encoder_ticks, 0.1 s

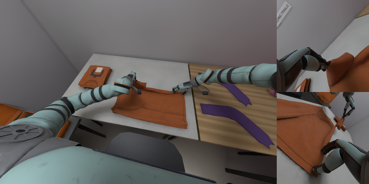R joints 91 44 -129 69 -10 46 57, 518 -186 821, 0 0 -100, -2 100 0, 50, tips 13 8 105, 18 70 105, 3 71 106. L joints 35 40 -46 123 30 -100 96, 485 134 919, 32 0 -95, -95 -2 -32, 0, tips 12 -40 104, 19 -44 106, 4 -36 104. Torso joints 274. Base. Head 12 52. Camera 114 16 1388, 53 13 -84, 21 -98 -2
3082,2550,580,2832,1931,2574,2695,50,13,8,105,18,70,105,3,71,106,2445,2500,1527,3452,2393,908,3142,0,12,-40,104,19,-44,106,4,-36,104,274,0,0,2048,2185,2639

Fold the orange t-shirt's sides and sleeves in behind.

3071,2544,584,2822,1932,2570,2692,50,13,8,105,18,70,105,3,71,106,2445,2500,1526,3452,2393,909,3142,0,17,-67,89,16,-22,95,5,-29,99,274,0,0,2048,2187,2638
